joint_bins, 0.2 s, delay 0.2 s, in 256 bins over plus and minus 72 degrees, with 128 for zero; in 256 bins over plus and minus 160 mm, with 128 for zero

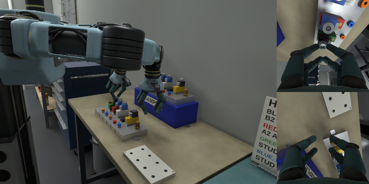R joints 87 33 -96 99 -94 83 68, 467 -100 991, 0 0 -100, -100 4 0, 32, tips 19 -24 131, 19 24 131, -19 24 131, -19 -23 131. L joints 98 39 -116 118 -87 89 -72, 344 189 970, -20 31 -93, -85 -53 0, 16, tips 19 16 131, 19 -16 131, -19 -6 127, -19 7 127. Torso joints 781. Base. Camera 264 -788 1288, 20 93 -30, 98 -21 2

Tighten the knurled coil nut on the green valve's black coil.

128 128 128 128 128 128 128 73 128 128 128 128 128 128 128 128 128 128 128 128 132 131 123 139 111 122 96 3 128 130 129 128 125 130 128 128 128 128 128 128 128 128 128 128
